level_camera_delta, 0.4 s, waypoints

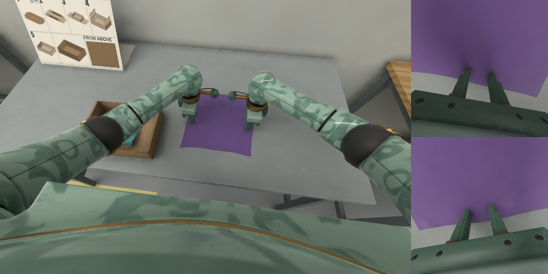R 171 606 371, 1 100 0, 13 0 99, 34. L -51 606 402, 0 100 0, -13 0 -99, 34. Base. Head 7 63. Camera 1399, 0 89 45, 100 0 0

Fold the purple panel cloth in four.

R500504500 L500504499499500500500 B500500500
